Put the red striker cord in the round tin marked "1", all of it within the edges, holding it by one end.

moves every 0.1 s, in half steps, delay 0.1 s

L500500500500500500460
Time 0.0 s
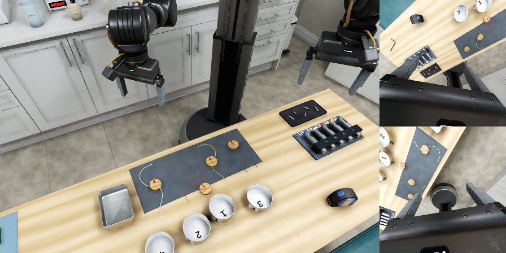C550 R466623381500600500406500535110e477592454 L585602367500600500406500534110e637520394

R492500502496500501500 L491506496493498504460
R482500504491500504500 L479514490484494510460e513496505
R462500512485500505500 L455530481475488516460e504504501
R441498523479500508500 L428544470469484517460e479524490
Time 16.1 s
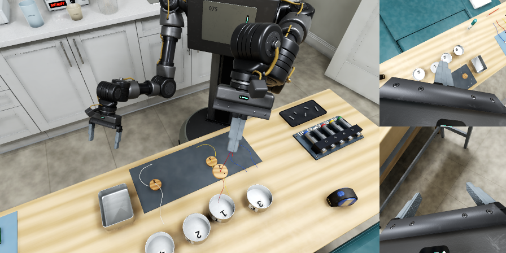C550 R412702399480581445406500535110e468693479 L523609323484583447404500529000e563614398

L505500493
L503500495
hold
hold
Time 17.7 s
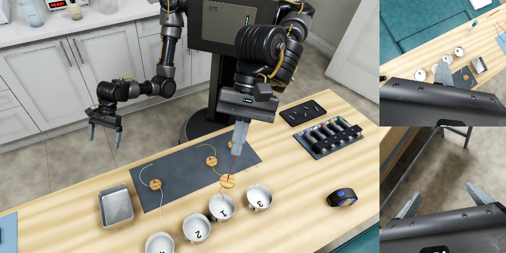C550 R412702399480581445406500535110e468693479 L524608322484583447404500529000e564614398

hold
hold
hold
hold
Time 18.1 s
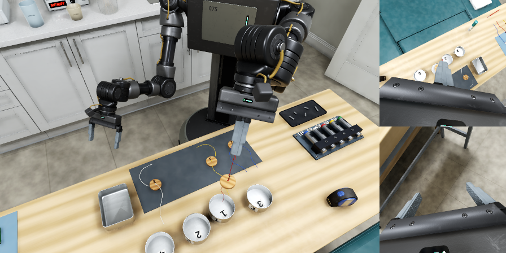C550 R412702399480581445406500535110e468693479 L524608322484583447404500529000e564614398

hold
hold
hold
hold
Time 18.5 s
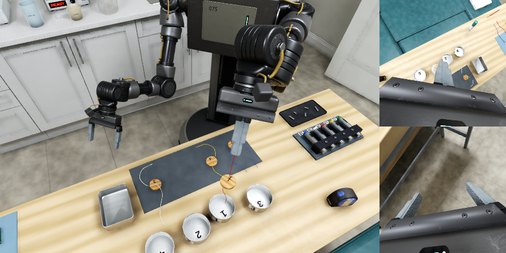C550 R412702399480581445406500535110e468693479 L524608322484583447404500529000e564614398

hold
hold
hold
hold
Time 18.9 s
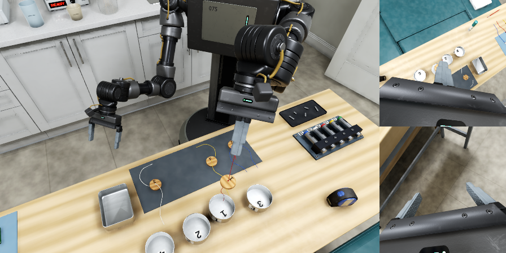C550 R412702399480581445406500535110e468693479 L524608322484583447404500529000e564614398

hold
hold
hold
hold
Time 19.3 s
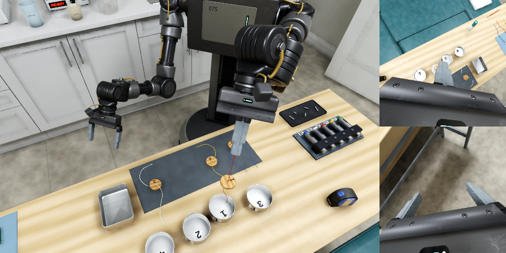C550 R412702399480581445406500535110e468693479 L524608322484583447404500529000e564614398

hold
hold
hold
hold
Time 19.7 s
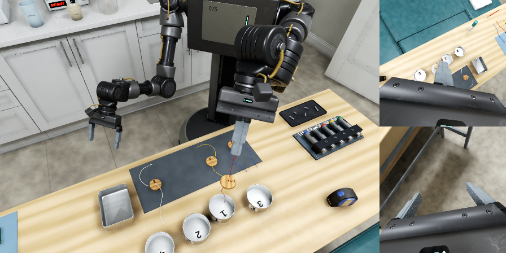C550 R412702399480581445406500535110e468693479 L524608322484583447404500529000e564614398

hold
hold
hold
hold
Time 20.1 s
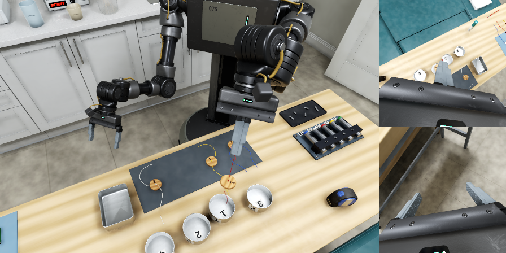C550 R412702399480581445406500535110e468693479 L524608322484583447404500529000e564614398

hold
hold
hold
hold
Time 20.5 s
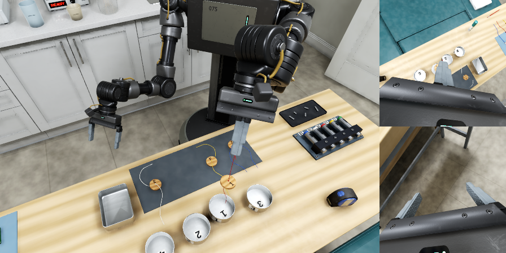C550 R412702399480581445406500535110e468693479 L524608322484583447404500529000e564614398

hold
hold
hold
hold
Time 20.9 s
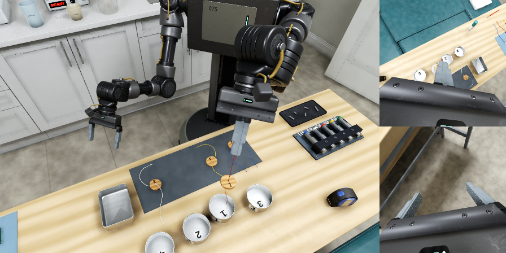C550 R412702399480581445406500535110e468693479 L524608322484583447404500529000e564614398

hold
hold
hold
hold
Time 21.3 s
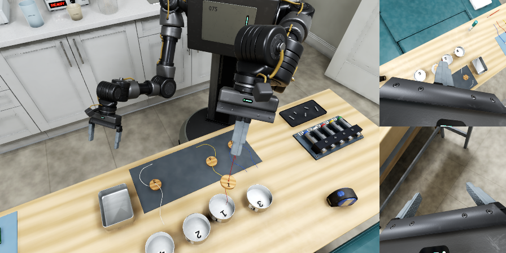C550 R412702399480581445406500535110e468693479 L524608322484583447404500529000e564614398

hold
hold
hold
hold
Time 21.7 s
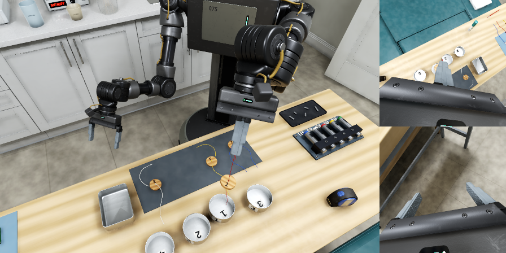C550 R412702399480581445406500535110e468693479 L524608322484583447404500529000e564614398

hold
hold
hold
hold
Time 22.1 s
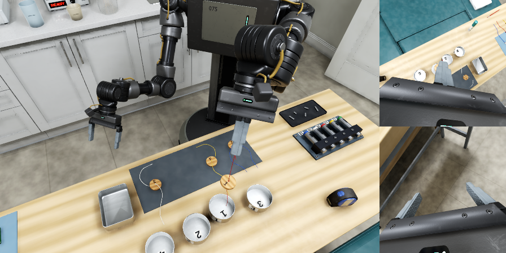C550 R412702399480581445406500535110e468693479 L524608322484583447404500529000e564614398

hold
hold
hold
hold
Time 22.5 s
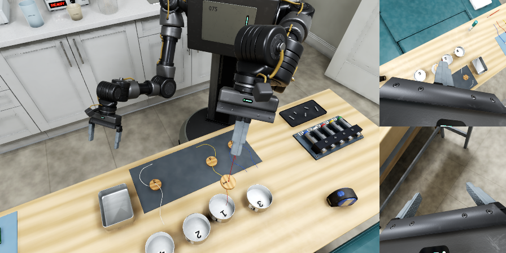C550 R412702399480581445406500535110e468693479 L524608322484583447404500529000e564614398

hold
hold
hold
hold
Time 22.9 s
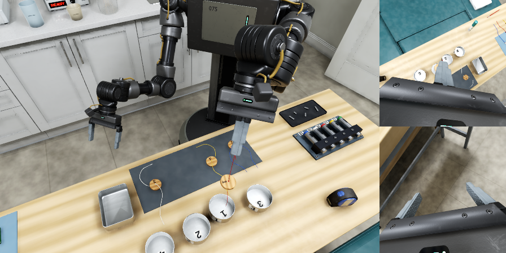C550 R412702399480581445406500535110e468693479 L524608322484583447404500529000e564614398

hold
hold
hold
hold
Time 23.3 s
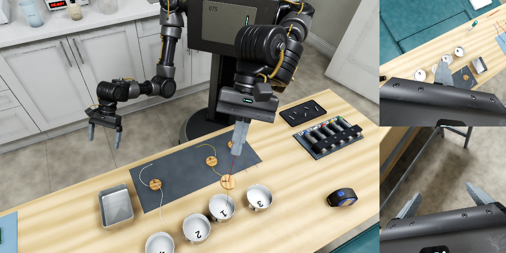C550 R412702399480581445406500535110e468693479 L524608322484583447404500529000e564614398

hold
hold
hold
hold
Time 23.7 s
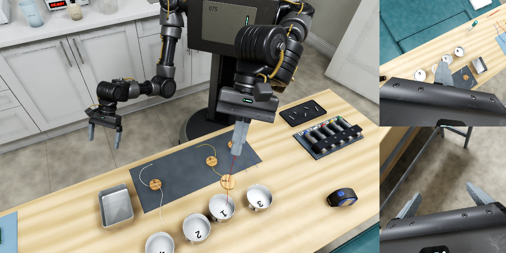C550 R412702399480581445406500535110e468693479 L524608322484583447404500529000e564614398

hold
hold
hold
L500512500
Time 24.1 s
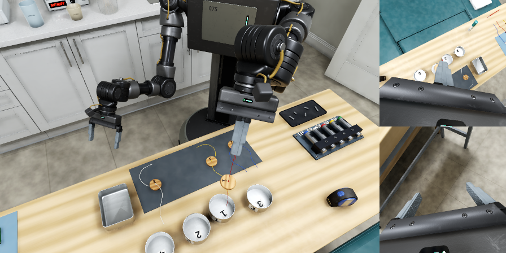C550 R412702399480581445406500535110e468693479 L524608322484583447404500529000e564614398

L500526500
L498540500
L498544500502502500500
L498540502
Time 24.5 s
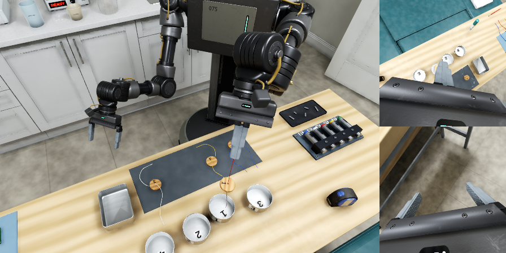C550 R412702399480581445406500535110e468693479 L524614322484583447404500529000e563620398

L498530502
L498522502
L500518500
L500516500
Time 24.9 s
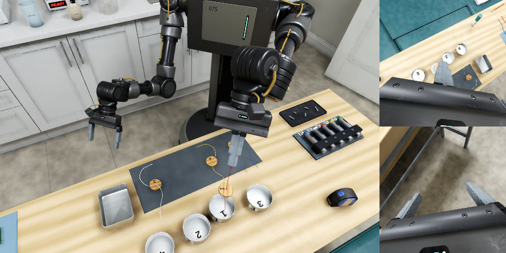C550 R412702399480581445406500535110e468693479 L524621322483584448405500530000e563625399

L500516500502498500500
L500518500
L500516500
L502518500
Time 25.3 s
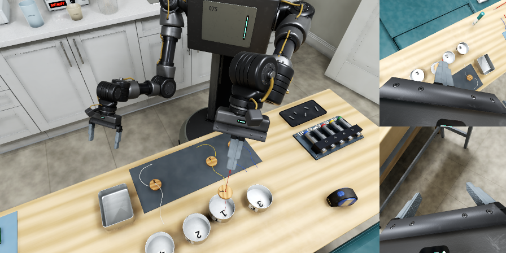C550 R412702399480581445406500535110e468693479 L523624322484584448404500529000e564627399

L502518500
L500522500
L500524502
L500528502502500500500
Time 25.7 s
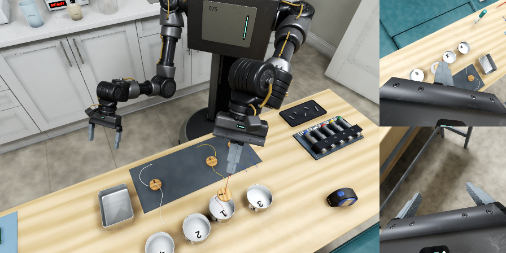C550 R412702399480581445406500535110e468693479 L523628322484584448404500529000e564631399

L500532500
L500538500
L500542500
L500544500502502500500
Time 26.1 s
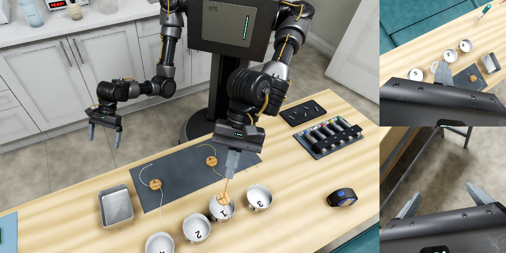C550 R412702399480581445406500535110e468693479 L523635322484584449404500529000e565636400

L500548500
L500548500502500500500
L500548500
L500550500502500500500
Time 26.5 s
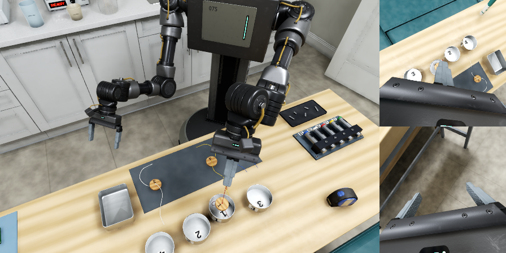C550 R412702399480581445406500535110e468693479 L523645322484585450404500530000e566642401

L500550500502500500500
L500544502
L504538499502500500500
L519540494
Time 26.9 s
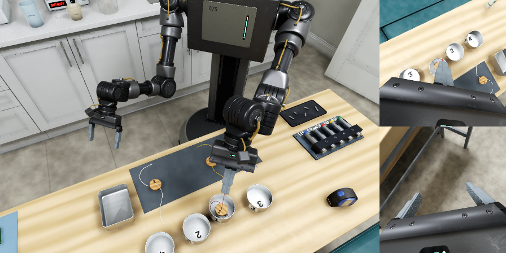C550 R412702399480581445406500535110e468693479 L523655322484586451404500530000e568647403

L533544491
L530548508502500500500
L517548531
L492548539
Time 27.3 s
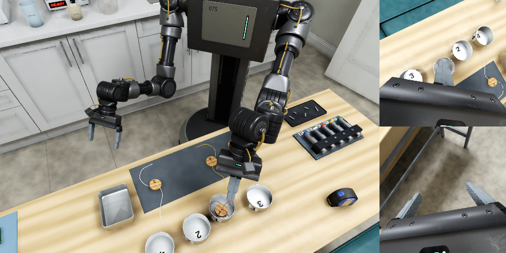C550 R412702399480581445406500535110e468693479 L529664323485587452404499530000e571656405

L472548532
L460548515
L461550500
L472546483e510486488
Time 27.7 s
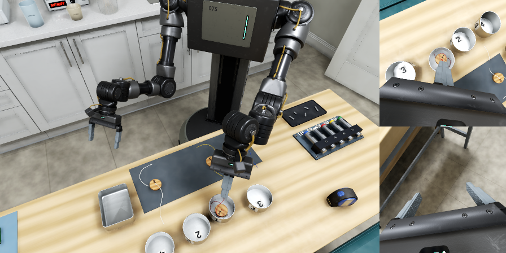C550 R412702399480581445406500535110e468693479 L523674328485587452404500530000e571661408

L487544476e515484483
L502534479
L507522486
L505506495
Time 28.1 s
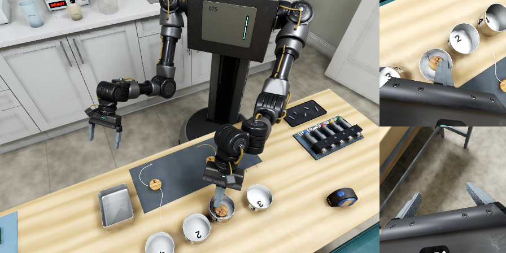C550 R412702399480581445406500535110e468693479 L521683324485587452404500529000e574659406

hold
hold
hold
hold
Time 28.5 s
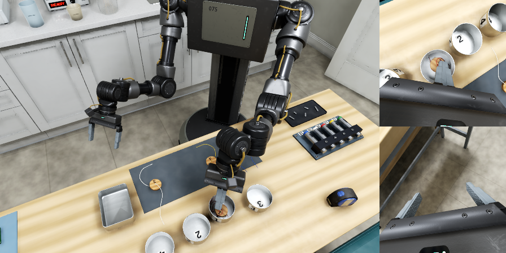C550 R412702399480581445406500535110e468693479 L521683323485587452404500530000e574659406

hold
hold
hold
hold
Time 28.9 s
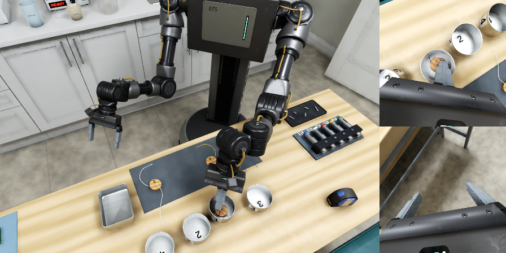C550 R412702399480581445406500535110e468693479 L521683323485587452404500530000e574659406

hold
hold
hold
hold
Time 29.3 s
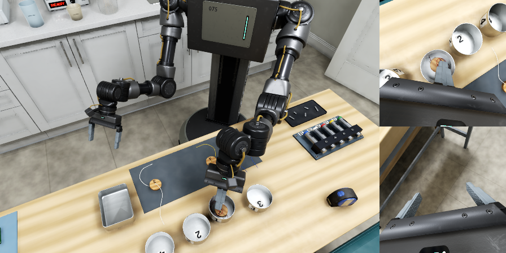C550 R412702399480581445406500535110e468693479 L521683323485587452404500530000e574659406

hold
hold
hold
hold
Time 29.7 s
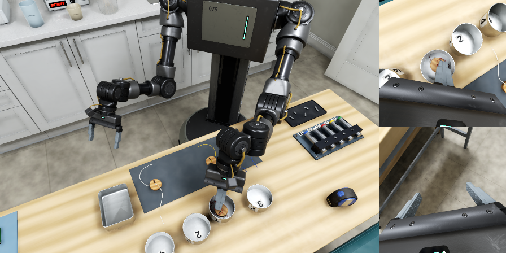C550 R412702399480581445406500535110e468693479 L521683323485587452404500530000e574659406

L500500500500500500513
hold
hold
hold
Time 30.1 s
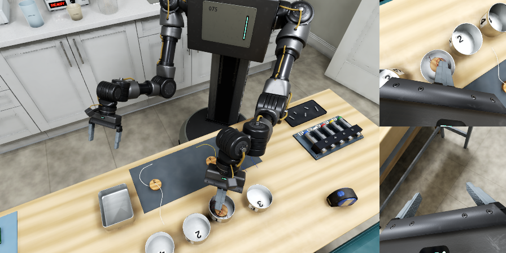C550 R412702399480581445406500535110e468693479 L521683323485587452404500530011e574659406

hold
L500488500
L500472502
L502442508
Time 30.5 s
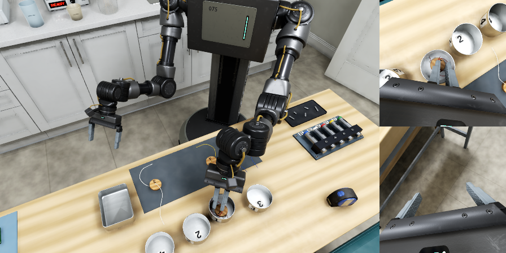C550 R412702399480581445406500535110e468693479 L521682323485587452404500530013e574658405

L503416514
L506400519
L509398525500500498540
L507420523500500498540
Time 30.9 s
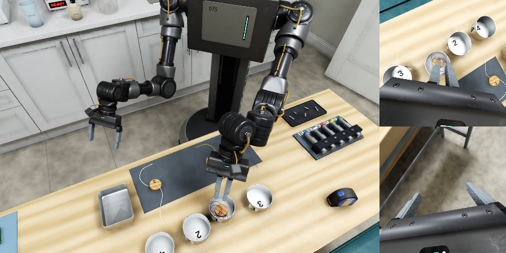C550 R412702399480581445406500535110e468693479 L522665326485586452405499530013e568654406

L503446516500500500540
L504476507502500500540
L503492504502500500530
hold
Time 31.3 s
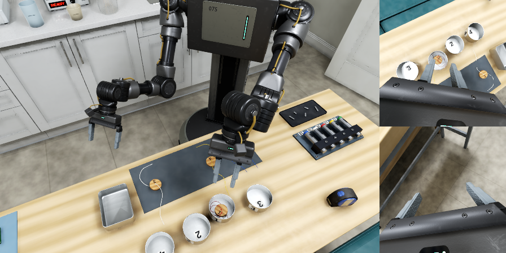C550 R412702399480581445406500535110e468693479 L523655329485587453405500530052e565651406

L500500500
hold
hold
hold
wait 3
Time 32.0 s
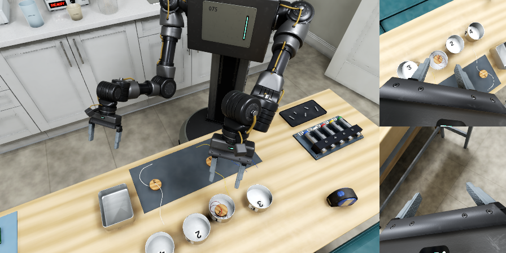C550 R412702399480581445406500535110e468693479 L523655329485587453405500530060e565651406

hold
hold
hold
hold
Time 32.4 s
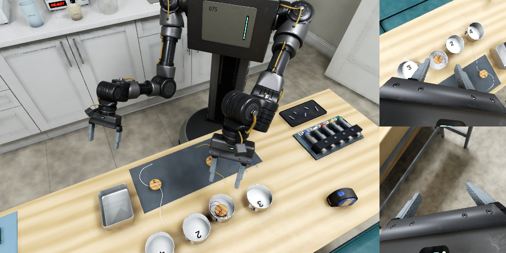C550 R412702399480581445406500535110e468693479 L523655329485587453405500530060e565651406

hold
hold
hold
hold
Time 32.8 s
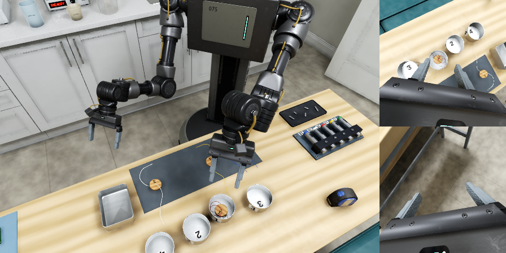C550 R412702399480581445406500535110e468693479 L523655329485587453405500530060e565651406

hold
hold
hold
hold
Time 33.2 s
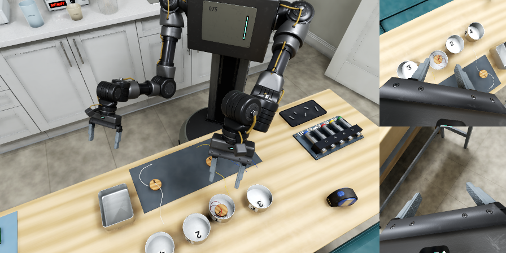C550 R412702399480581445406500535110e468693479 L523655329485587453405500530060e565651406

done
